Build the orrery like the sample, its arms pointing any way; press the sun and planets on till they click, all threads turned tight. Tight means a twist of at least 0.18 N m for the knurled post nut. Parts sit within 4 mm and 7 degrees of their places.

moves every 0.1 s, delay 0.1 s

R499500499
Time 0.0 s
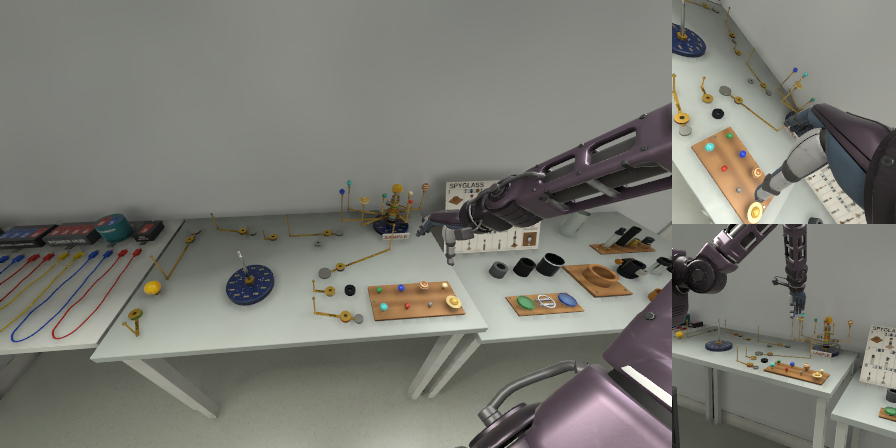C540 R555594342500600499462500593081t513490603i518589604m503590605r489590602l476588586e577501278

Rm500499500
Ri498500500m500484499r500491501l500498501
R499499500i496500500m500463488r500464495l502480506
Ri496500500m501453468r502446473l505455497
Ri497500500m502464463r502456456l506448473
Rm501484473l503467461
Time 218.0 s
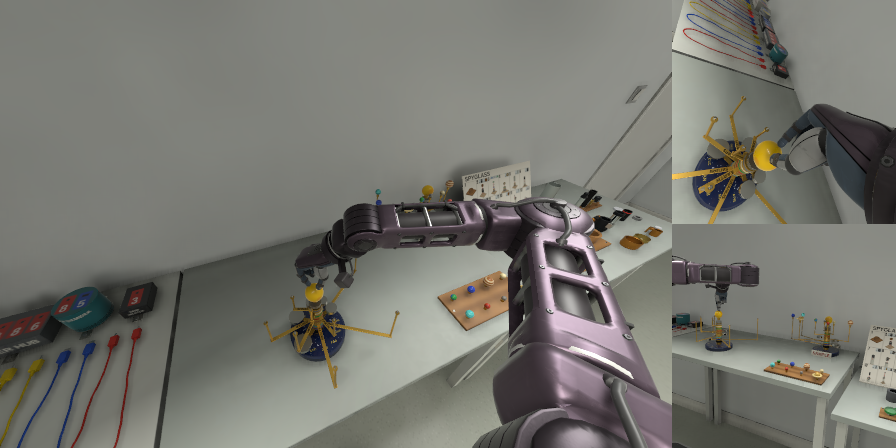C540 R486606326500600500406500534004t513527605i513551605m505537562r491534556l482533550e575558313

R499510498
R499515499
R499520499
R499520500
Rt502502500i500499500
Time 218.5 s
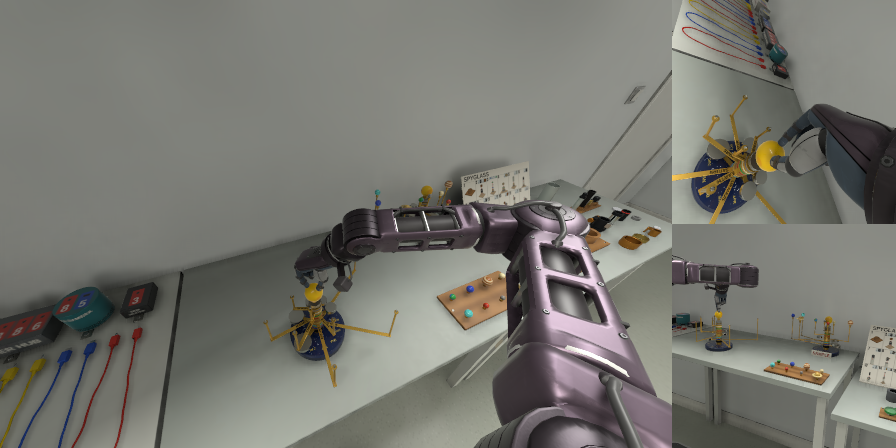C539 R485608327499600502406499534008t510525604i513553605m505537562r491534556l482533550e574559315

R498502503499500500500t503502500i500499500
Rt504502500
hold
hold
Rt501504500
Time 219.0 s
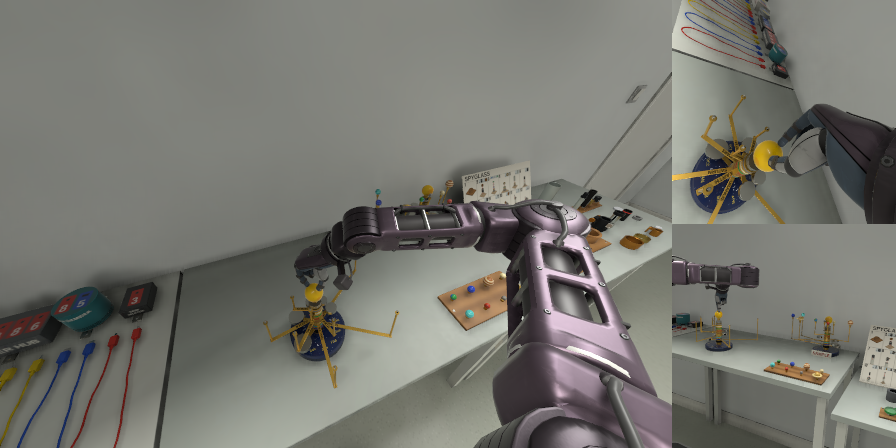C540 R486607326499600501406499534008t513524605i513553605m505536562r491534556l482533550e574559314

R498502500
R498501500t502504500
R499501500t502505500
R499500499t501505499
R500499499
R499499499t501501499i500504500
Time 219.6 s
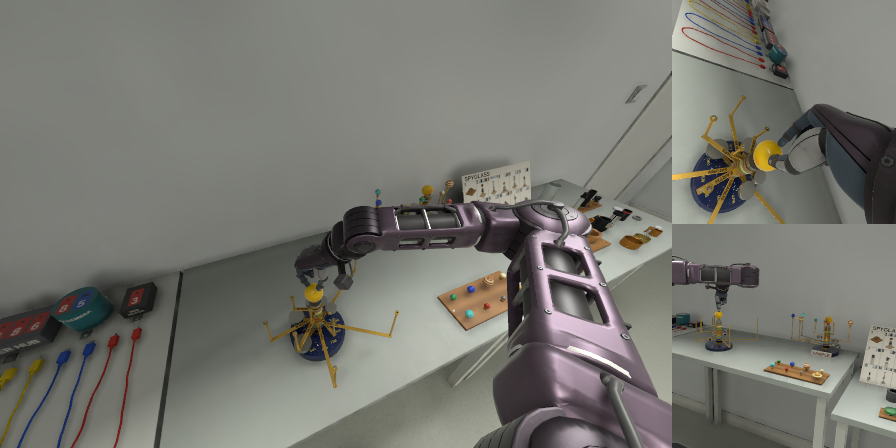C540 R486606326499600501406499534006t513526605i513553605m505536562r491534556l482533550e575559313

R499493500t501489499i500513500
R500487500t500486499i500513500
R511485507501501500500t499487500
R524487515500502500500t499494500
R536490523500503500500
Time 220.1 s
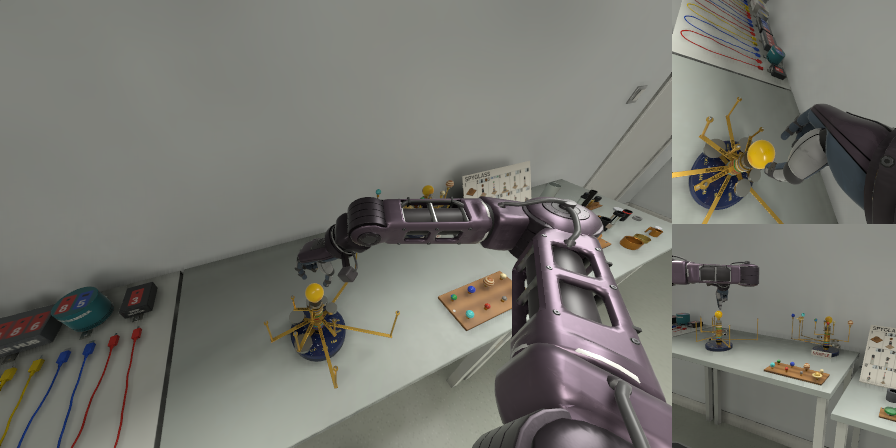C540 R490602329499600501406499535026t513512604i513566605m505536562r491534556l482533550e579557311

R541493526500503500500t499500500
R543496528500503499500
R543497529500503499500
R540497527500503500500
R536497524500503500500
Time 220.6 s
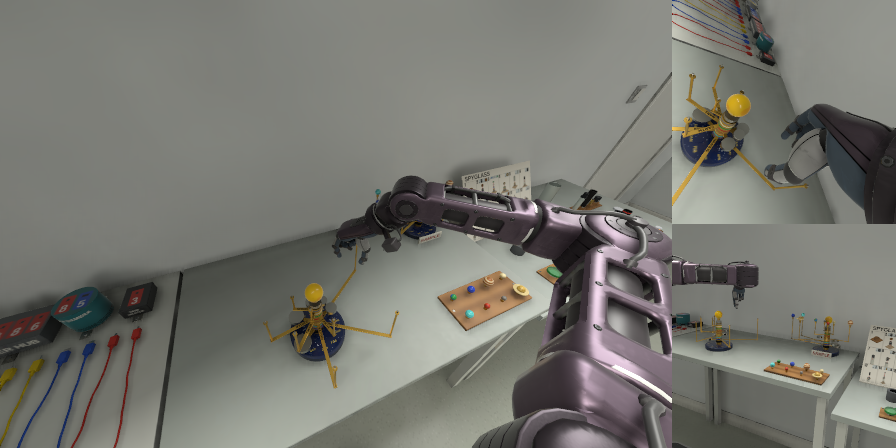C540 R511599343499600501408499540026t512512604i513566605m505536562r491534556l482533550e590557301

R527498517
R518499512
R508499506
hold
hold
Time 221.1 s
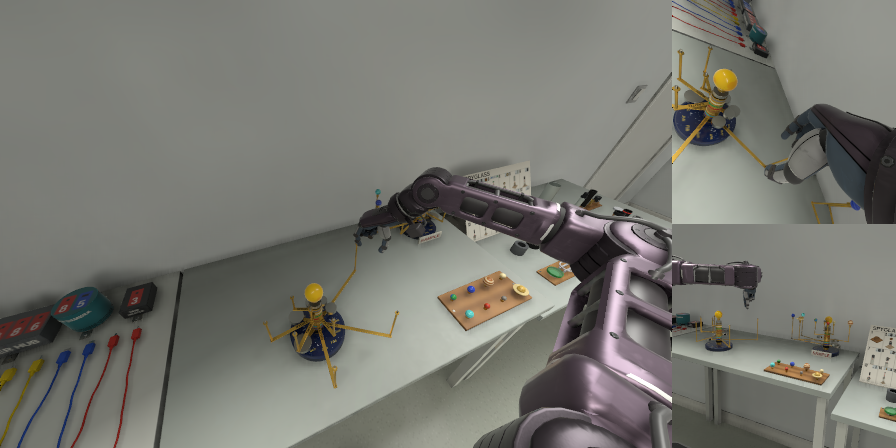C540 R519599348500600501409499541026t512512604i513566605m505536562r491534556l482533550e592557298

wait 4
R498499499
Re500497499
hold
R499500499500501500500
hold
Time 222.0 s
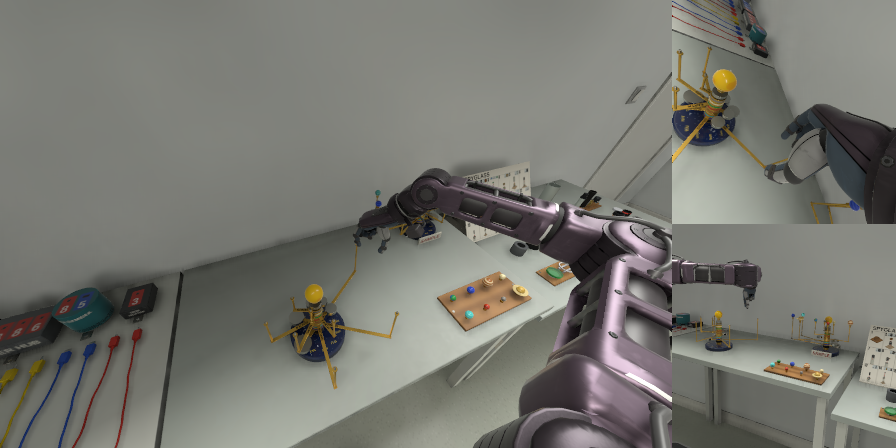C540 R519599348500600501409499541026t512512604i513566605m505536562r491534556l482533550e592557298

B499497497
B495488486
B489475470
B483464455
B478456446
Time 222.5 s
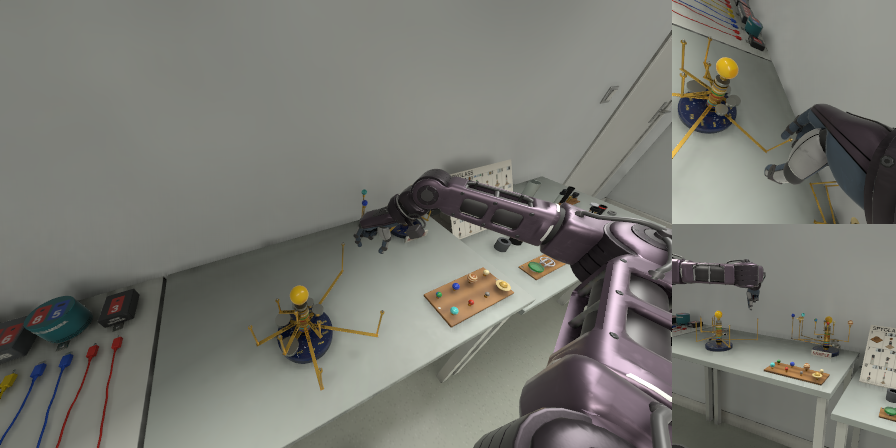C540 R520599348500600500409500542026t512512604i513566605m505536562r491534556l482533550e594557297

B477453442
B478456446
B483464455
B488474469
B494488485
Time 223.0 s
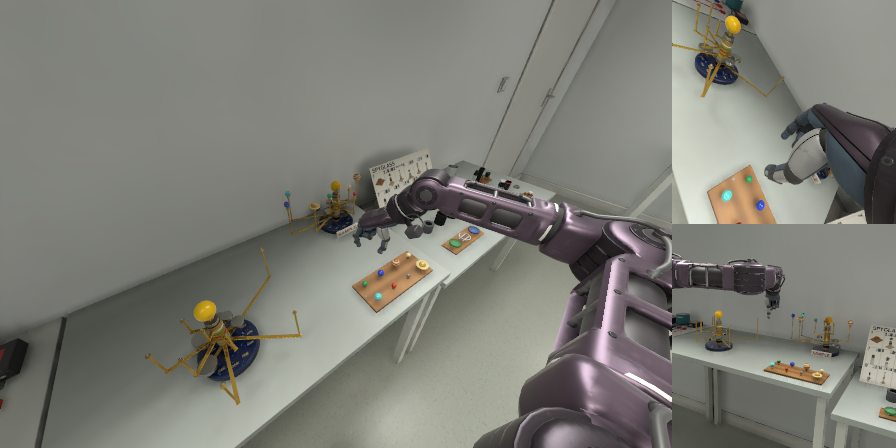C540 R518599348499600501409499542026t512512604i513566605m505536562r491534556l482533550e590557299

hold
hold
hold
hold
hold
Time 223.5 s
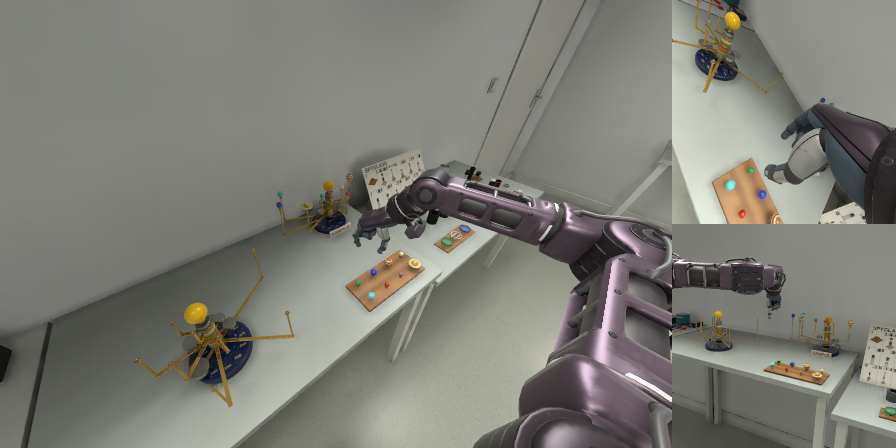C540 R519599348500600501409499542026t512512604i513566605m505536562r491534556l482533550e593557298

hold
hold
hold
hold
hold
R505504503
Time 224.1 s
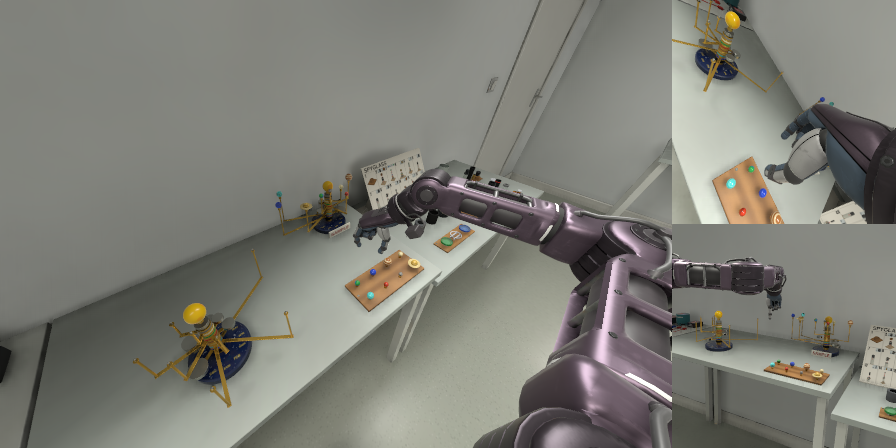C540 R519599348500600501409499542026t512512604i513566605m505536562r491534556l482533550e592557298

R512510508500501500500
R523519515500502500500
R532526522500502500500
R538531526500502500500
R539533527500503500500
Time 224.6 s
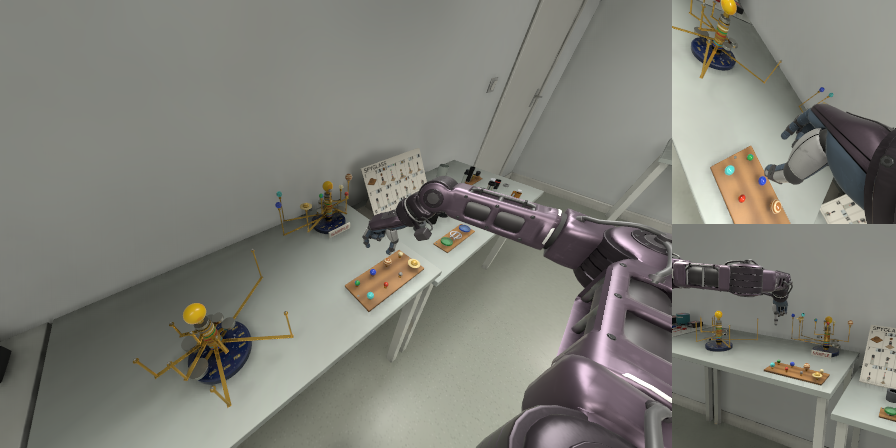C540 R529608355499600500410499544026t512512604i513566605m505536562r491534556l482533550e594560296

R539535526500503499500
R537538526501503499500
R533542523501503499500
R528546520
R521549514
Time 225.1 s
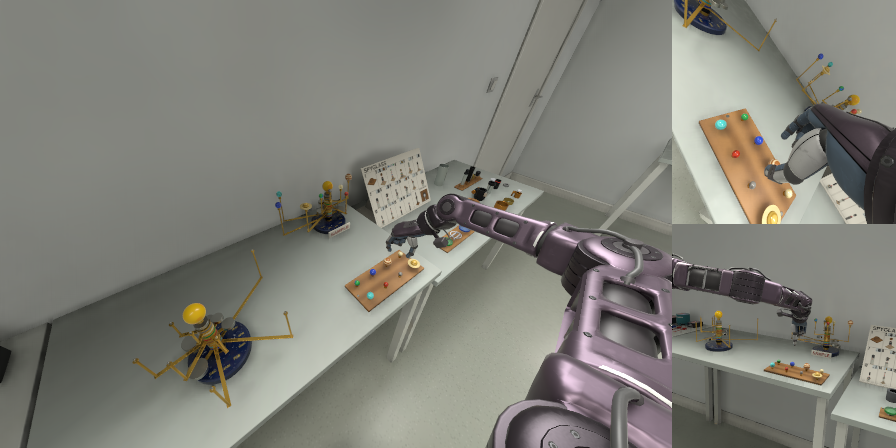C540 R548627368500600500412500548026t512512604i513566605m505536562r491534556l482533550e590566300

R513548509501501500500e484520513
R506539504
R502526501
R500513499
hold
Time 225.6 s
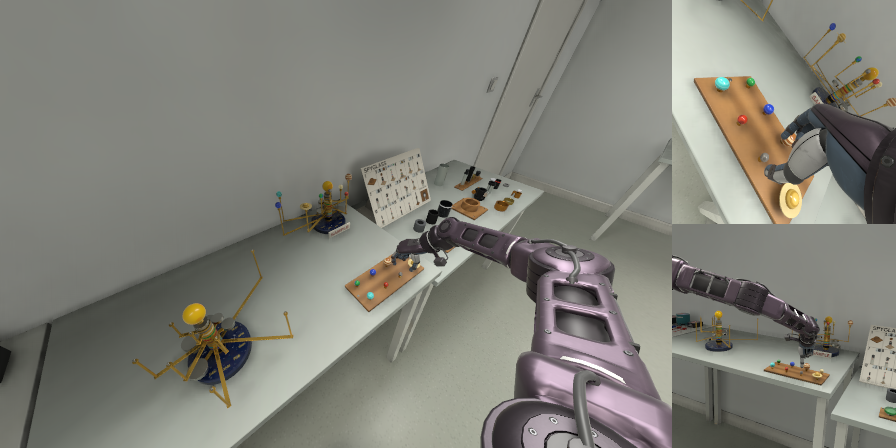C540 R553646371499600500413499549026t512512604i513566605m505536562r491534556l482533550e585574303

hold
hold
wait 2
R499498499
hold
hold
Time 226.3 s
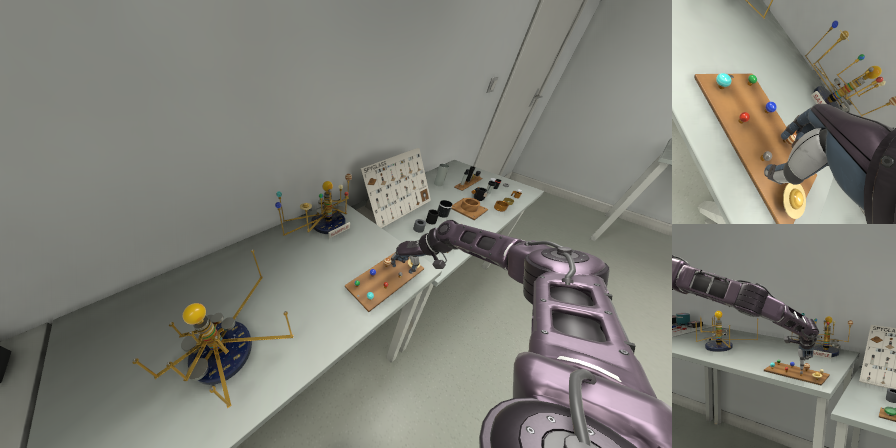C540 R553646371500600501413499549026t512512604i513566605m505536562r491534556l482533550e585574303

hold
R499505500t500505500i500495500
R499512500
R499516500t500505500i500495500
R499515500t500504500i500495500
R499512499t500504500i500495500
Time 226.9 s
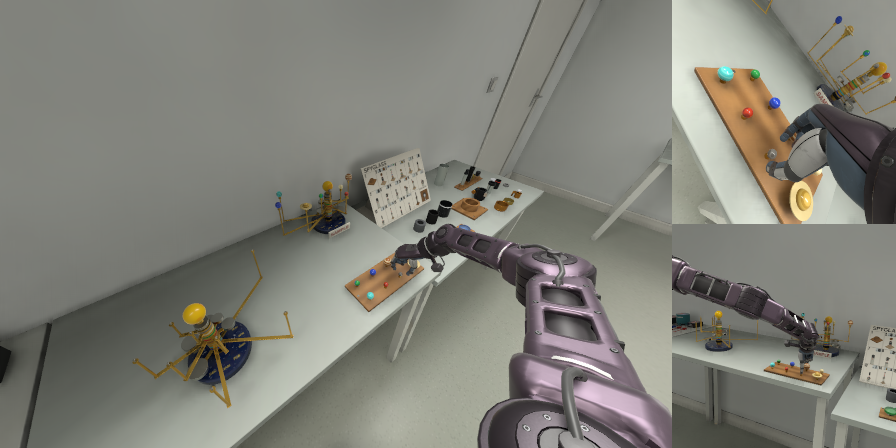C540 R553652372500600500413500549018t513518604i513560606m505536562r491534556l482533550e583577304

R498507499t500504500i500495500
R500503499t500504500i500494500
Rt500504500i500494500
Rt500504500i500494500
Rt500504500i500494500
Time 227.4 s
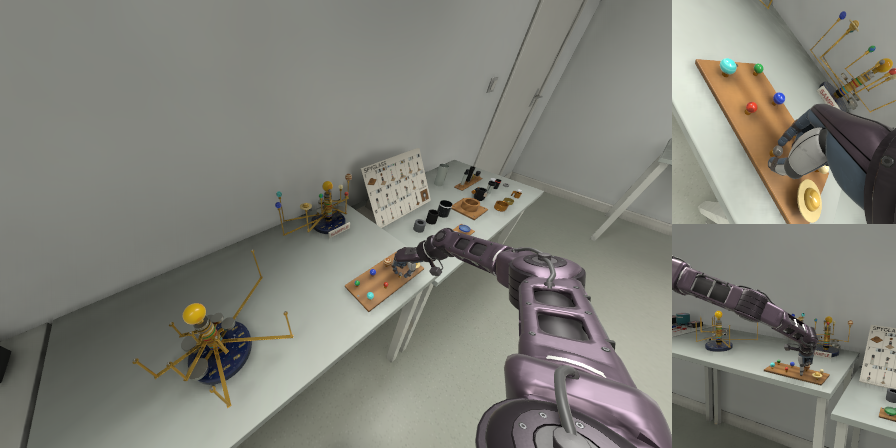C540 R553654372500600501413499549008t513523604i513552606m505536562r491534556l482533550e582579304

Rt500504500i501494500
R499499499t500504500i501494500
Rt500501500i501496499
Rt500505498i501493497m500500499r500500498l501500498
Rm500500497
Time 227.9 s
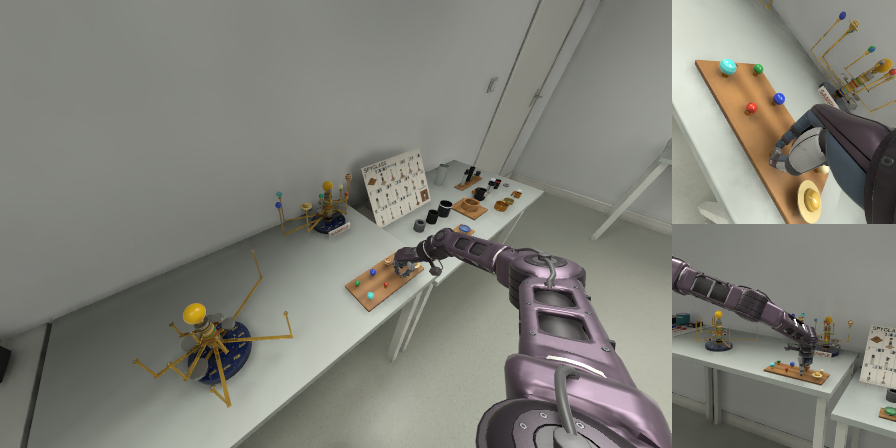C540 R553654372500600501413499549005t513525605i514548606m505536562r492534555l482533550e582578305

Rt501508498i501493498r500500497
R499498499m500500497l500500498
R499491499m500500497r500500498l500500498
R498482498i501492498r500501498l500500498
R492470494499499499500
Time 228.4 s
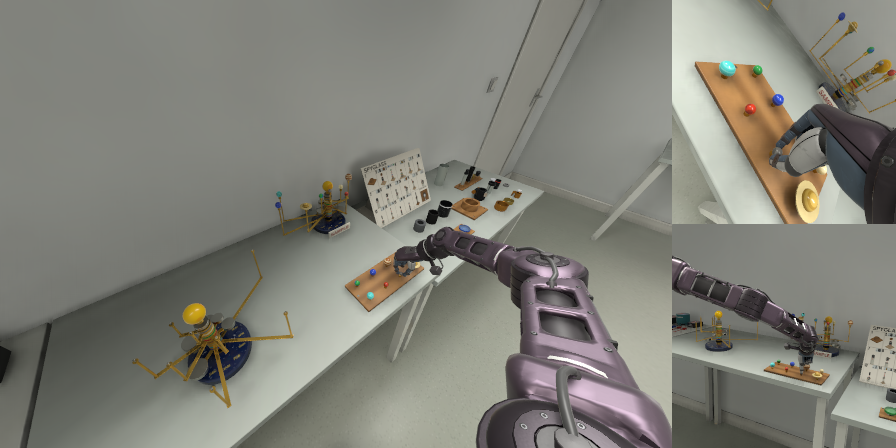C540 R553651372500600501413499549004t513526604i514548606m505537557r492534552l482533547e583577304

R483461490499497499500
R471458484500495500500
R462462479500494500500
R456469476499493500500e506482497
R453474475499493499500
